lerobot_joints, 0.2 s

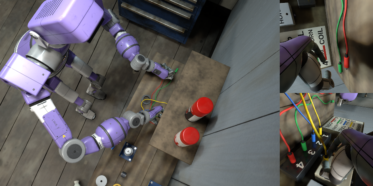R joints 89 36 -92 94 20 -25 -23, 613 -33 131, 85 -5 -52, -5 98 -17, 1, tips 19 34 107, 19 56 108, 7 45 62, -11 43 56. L joints 28 28 -30 104 -34 -57 2, 518 271 54, 42 75 -51, -87 49 0, 13, tips 17 -27 107, 17 -67 108, 6 -43 74, -10 -40 66. Torso joints 428. Base. Camera 538 -286 1320, -9 26 -96, 90 43 3
{"right_j1.pos": 89.5, "right_j2.pos": 36.0, "right_j3.pos": -91.7, "right_j4.pos": 93.8, "right_j5.pos": 19.7, "right_j6.pos": -24.8, "right_j7.pos": -22.7, "right_grip.pos": 1, "right_thumb_x.pos": 18.7, "right_thumb_y.pos": 34.3, "right_thumb_z.pos": 107.1, "right_index_x.pos": 18.6, "right_index_y.pos": 56.4, "right_index_z.pos": 108.2, "right_middle_x.pos": 6.6, "right_middle_y.pos": 44.9, "right_middle_z.pos": 62.4, "right_ring_x.pos": -10.7, "right_ring_y.pos": 43.0, "right_ring_z.pos": 55.6, "left_j1.pos": 28.4, "left_j2.pos": 28.3, "left_j3.pos": -30.1, "left_j4.pos": 103.6, "left_j5.pos": -34.5, "left_j6.pos": -56.5, "left_j7.pos": 1.6, "left_grip.pos": 13, "left_thumb_x.pos": 17.2, "left_thumb_y.pos": -27.5, "left_thumb_z.pos": 106.9, "left_index_x.pos": 17.2, "left_index_y.pos": -67.0, "left_index_z.pos": 107.8, "left_middle_x.pos": 6.1, "left_middle_y.pos": -43.1, "left_middle_z.pos": 74.1, "left_ring_x.pos": -9.9, "left_ring_y.pos": -40.4, "left_ring_z.pos": 65.7, "t1.pos": 428.2, "forward.pos": 0.0, "left.pos": 0.0, "turn_left.pos": 0.0}

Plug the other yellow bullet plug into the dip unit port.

{"right_j1.pos": 94.8, "right_j2.pos": 32.9, "right_j3.pos": -96.8, "right_j4.pos": 93.1, "right_j5.pos": 23.7, "right_j6.pos": -31.8, "right_j7.pos": -26.5, "right_grip.pos": 0, "right_thumb_x.pos": 21.2, "right_thumb_y.pos": 59.1, "right_thumb_z.pos": 90.2, "right_index_x.pos": 23.5, "right_index_y.pos": 35.3, "right_index_z.pos": 92.2, "right_middle_x.pos": 6.5, "right_middle_y.pos": 44.9, "right_middle_z.pos": 62.5, "right_ring_x.pos": -10.6, "right_ring_y.pos": 43.0, "right_ring_z.pos": 55.7, "left_j1.pos": 28.5, "left_j2.pos": 28.3, "left_j3.pos": -30.1, "left_j4.pos": 103.4, "left_j5.pos": -34.4, "left_j6.pos": -56.4, "left_j7.pos": 1.6, "left_grip.pos": 13, "left_thumb_x.pos": 17.1, "left_thumb_y.pos": -27.4, "left_thumb_z.pos": 106.9, "left_index_x.pos": 17.4, "left_index_y.pos": -66.8, "left_index_z.pos": 107.6, "left_middle_x.pos": 6.0, "left_middle_y.pos": -43.3, "left_middle_z.pos": 73.6, "left_ring_x.pos": -10.1, "left_ring_y.pos": -41.1, "left_ring_z.pos": 64.9, "t1.pos": 428.2, "forward.pos": 0.1, "left.pos": -0.1, "turn_left.pos": 0.0}
